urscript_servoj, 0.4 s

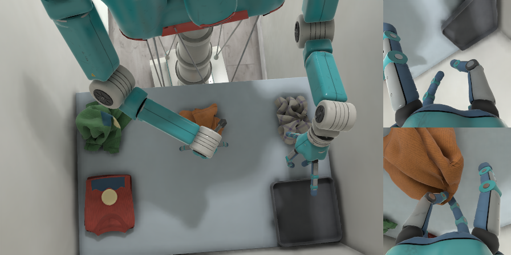R joints 30 4 -46 70 25 -87 57, 394 -55 880, 0 2 -100, 99 -13 -1, 0, tips 0 -4 122, 76 0 122, 0 8 125, -75 0 122. L joints 20 6 -8 103 15 -90 -77, 510 187 1050, 46 -22 -86, 13 98 -18, 22, tips 0 17 123, 96 0 109, 0 -18 123, -96 0 109. Torso joints 677. Base. Camera 456 -111 1932, -13 3 -99, 22 98 0
servoj([0.5285, 0.0707, -0.8043, 1.2277, 0.4449, -1.5145, 0.9878]) # right
rq_move(255) # right
set_thumb([0.000, -0.004, 0.122]) # right
set_index([0.076, 0.000, 0.122]) # right
set_middle([0.000, 0.008, 0.125]) # right
set_ring([-0.075, 0.000, 0.122]) # right
servoj([0.3438, 0.1091, -0.1360, 1.7987, 0.2657, -1.5705, -1.3433]) # left
rq_move(211) # left
set_thumb([0.000, 0.017, 0.123]) # left
set_index([0.096, 0.000, 0.109]) # left
set_middle([0.000, -0.018, 0.123]) # left
set_ring([-0.096, 0.000, 0.109]) # left
set_torso([0.677])
set_base([0.000, 0.000, 0.0000])

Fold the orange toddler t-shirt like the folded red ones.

servoj([0.6473, -0.0065, -0.7619, 0.8740, 0.4702, -1.3436, 0.8978]) # right
set_thumb([0.000, 0.027, 0.093]) # right
set_index([0.075, 0.000, 0.122]) # right
set_middle([0.000, -0.036, 0.072]) # right
set_index([0.095, 0.000, 0.109]) # left
